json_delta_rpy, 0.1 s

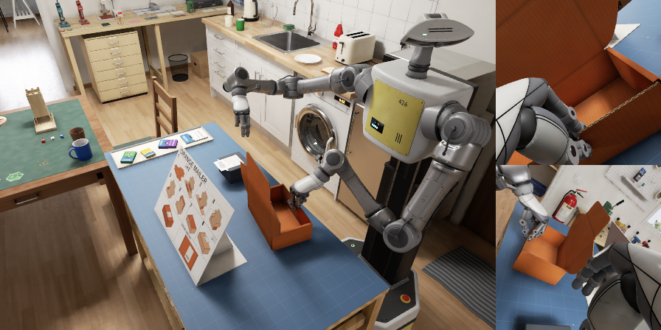R 497 -416 224, 8 19 -98, 39 90 21, 58, tips 12 13 134, 26 88 136, 7 88 135, -11 43 71. L 459 -59 64, 14 -2 -99, -99 8 -14, 0, tips 17 -43 134, 26 -55 136, 7 -56 135, -11 -46 60. Base. Camera 1076 748 992, -37 -72 -59, -89 46 -1

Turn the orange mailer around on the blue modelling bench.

{"right": {"grip": 0.57}, "left": {"position": {"x": -0.2, "y": -2.7, "z": 0.0}, "rotation": {"roll": -0.1, "pitch": 0.0, "yaw": 1.6}, "grip": 0.01}}
